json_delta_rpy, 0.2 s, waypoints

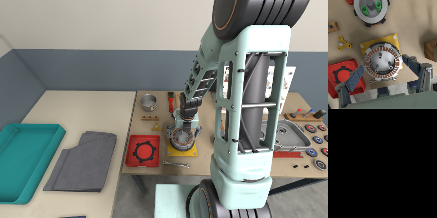R 366 45 83, 1 0 -100, 1 -100 0, 126. Base. Camera -4 137 753, 63 1 -77, 2 -100 0

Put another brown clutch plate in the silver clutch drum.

{"arm": {"position": {"x": 0.0, "y": 0.0, "z": -6.0}, "grip": 0.86}, "base": {"forward": 0.0, "left": -0.1, "turn_left": 0.0}}
